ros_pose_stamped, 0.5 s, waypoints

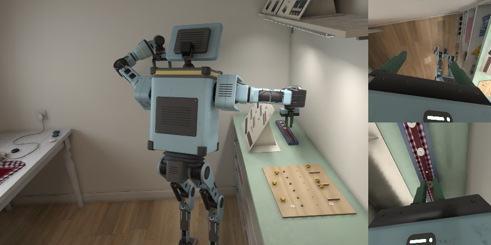R 429 -515 873, 0 0 -100, 33 -94 -1, 17. L 379 337 1249, 0 0 -100, 0 -100 0, 110. Base. Camera -1418 -679 1670, 83 41 -37, 41 -91 -10
right_pose: {position: {x: 0.4290, y: -0.5148, z: 0.8730}, orientation: {x: -0.986, y: -0.169, z: 0.002, w: 0.002}}
right_gripper: {position: 0.0168}
left_pose: {position: {x: 0.3794, y: 0.3375, z: 1.2486}, orientation: {x: -1.000, y: 0.000, z: -0.002, w: 0.002}}
left_gripper: {position: 0.1100}
base: {forward: 0.0000, left: 0.0000, turn_left: 0.000}

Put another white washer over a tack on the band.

right_pose: {position: {x: 0.4440, y: -0.5031, z: 0.8688}, orientation: {x: -0.983, y: -0.181, z: 0.002, w: 0.003}}
right_gripper: {position: 0.0129}
left_pose: {position: {x: 0.3794, y: 0.3376, z: 1.2485}, orientation: {x: -1.000, y: 0.000, z: -0.002, w: 0.002}}
